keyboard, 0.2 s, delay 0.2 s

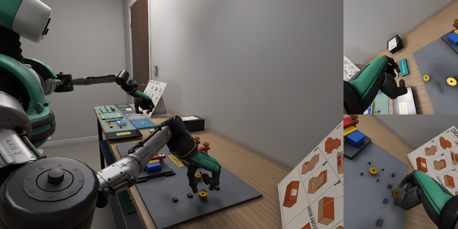R 97 353 547, 1 100 -1, 97 -1 25, 21, tips 15 21 124, 15 72 125, 6 43 74, -10 40 66, -21 39 60. L -142 253 1068, 2 100 0, -82 1 -57, 13, tips 17 -28 106, 17 -67 107, 6 -44 74, -10 -40 66, -21 -39 59. Base. Camera 400, 0 23 97, 100 -1 0

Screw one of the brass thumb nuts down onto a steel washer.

R> f6 s1 x1
